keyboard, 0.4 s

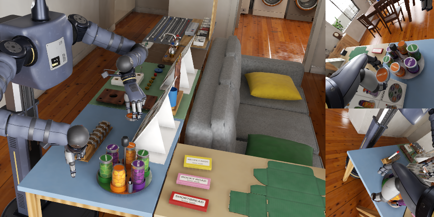R -274 862 1109, 0 100 0, -32 0 95, 66, tips 15 6 124, 24 87 126, 7 87 125, -10 41 66, -21 39 60. L -78 806 1417, 1 100 -2, -53 2 85, 46, tips 14 -13 124, 24 -75 126, 6 -74 126, -10 -42 56, -22 -42 51. Base. Camera 1034, 3 48 88, 100 -7 0

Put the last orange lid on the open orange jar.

L> a16 r32 s106 e9 x15
